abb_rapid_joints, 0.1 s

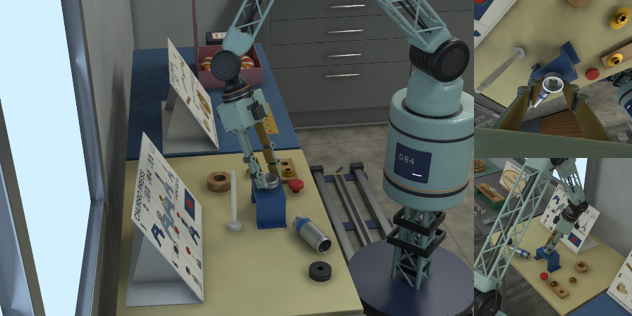R joints 29 39 110 29 47 -143, 661 -207 966, -1 41 -91, -100 -3 0, 57. Torso joints 152. Base. Camera 2008 784 1993, -67 -55 -50, -63 78 -2
MoveAbsJ [28.5,39.1,110.1,28.7,47.4,-143.1], vmax, fine, tool0;
g_MoveTo 56.5;
Set_torso [151.9];
Set_base [0.0,0.0,0.0];

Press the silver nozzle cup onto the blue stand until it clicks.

MoveAbsJ [28.5,39.3,110.3,28.7,46.9,-143.2], vmax, fine, tool0;
g_MoveTo 47.2;
Set_base [0.1,0.0,0.0];
